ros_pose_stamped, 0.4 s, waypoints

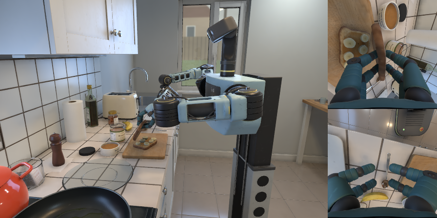R 282 -419 113, 0 0 -100, 0 100 0, 24, tips 19 -20 109, 19 20 109, -19 20 109, -19 -20 109. L 434 -159 134, 62 -25 -74, 69 -28 67, 7, tips 19 12 131, 19 -11 131, -19 -10 131, -19 13 131. Base. Camera 428 892 489, -10 -96 -25, -99 11 0
right_pose: {position: {x: 0.2822, y: -0.4189, z: 0.1134}, orientation: {x: 0.002, y: 1.000, z: 0.001, w: 0.002}}
right_gripper: {position: 0.0237}
right_thumb: {thumb_x: 0.0186, thumb_y: -0.0203, thumb_z: 0.1088}
right_index: {index_x: 0.0186, index_y: 0.0196, index_z: 0.1087}
right_middle: {middle_x: -0.0186, middle_y: 0.0201, middle_z: 0.1089}
right_ring: {ring_x: -0.0186, ring_y: -0.0197, ring_z: 0.1092}
left_pose: {position: {x: 0.4335, y: -0.1591, z: 0.1336}, orientation: {x: 0.775, y: 0.521, z: 0.199, w: 0.298}}
left_gripper: {position: 0.0066}
left_thumb: {thumb_x: 0.0186, thumb_y: 0.0116, thumb_z: 0.1307}
left_index: {index_x: 0.0186, index_y: -0.0112, index_z: 0.1308}
left_middle: {middle_x: -0.0186, middle_y: -0.0097, middle_z: 0.1310}
left_ring: {ring_x: -0.0186, ring_y: 0.0126, ring_z: 0.1311}
base: {forward: 0.0000, left: 0.0000, turn_left: 0.000}

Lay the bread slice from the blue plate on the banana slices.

right_gripper: {position: 0.0238}
right_thumb: {thumb_x: 0.0186, thumb_y: -0.0201, thumb_z: 0.1089}
right_index: {index_x: 0.0186, index_y: 0.0196, index_z: 0.1086}
right_middle: {middle_x: -0.0186, middle_y: 0.0207, middle_z: 0.1089}
right_ring: {ring_x: -0.0186, ring_y: -0.0199, ring_z: 0.1093}
left_pose: {position: {x: 0.4269, y: -0.1565, z: 0.1051}, orientation: {x: 0.775, y: 0.521, z: 0.199, w: 0.298}}
left_gripper: {position: 0.0045}
left_thumb: {thumb_x: 0.0186, thumb_y: 0.0109, thumb_z: 0.1305}
left_index: {index_x: 0.0186, index_y: -0.0106, index_z: 0.1303}
left_middle: {middle_x: -0.0186, middle_y: -0.0080, middle_z: 0.1304}
left_ring: {ring_x: -0.0186, ring_y: 0.0115, ring_z: 0.1308}
base: {forward: 0.0001, left: 0.0000, turn_left: 0.000}
